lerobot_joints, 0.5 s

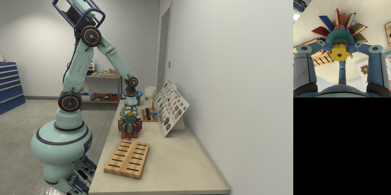R joints -20 7 129 -6 36 0, 318 119 152, 1 0 -100, 91 42 0, 34, tips 0 -32 134, 19 10 131, -18 11 131. Torso joints 247. Base. Camera 352 -807 612, 7 94 -33, 100 -6 5
{"j1.pos": -20.1, "j2.pos": 6.8, "j3.pos": 128.8, "j4.pos": -5.9, "j5.pos": 35.7, "j6.pos": 0.0, "grip.pos": 24, "thumb_x.pos": 0.0, "thumb_y.pos": -31.9, "thumb_z.pos": 133.6, "index_x.pos": 18.8, "index_y.pos": 10.5, "index_z.pos": 131.2, "middle_x.pos": -17.9, "middle_y.pos": 11.5, "middle_z.pos": 131.4, "t1.pos": 247.1, "forward.pos": 0.0, "left.pos": 0.0, "turn_left.pos": 0.0}

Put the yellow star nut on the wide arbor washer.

{"j1.pos": -19.0, "j2.pos": 6.6, "j3.pos": 129.1, "j4.pos": -5.6, "j5.pos": 35.8, "j6.pos": 63.2, "grip.pos": 13, "thumb_x.pos": 0.0, "thumb_y.pos": -20.9, "thumb_z.pos": 127.9, "index_x.pos": 7.1, "index_y.pos": 2.1, "index_z.pos": 123.1, "middle_x.pos": -6.9, "middle_y.pos": 2.4, "middle_z.pos": 122.4, "t1.pos": 247.1, "forward.pos": 0.0, "left.pos": 0.1, "turn_left.pos": 0.0}
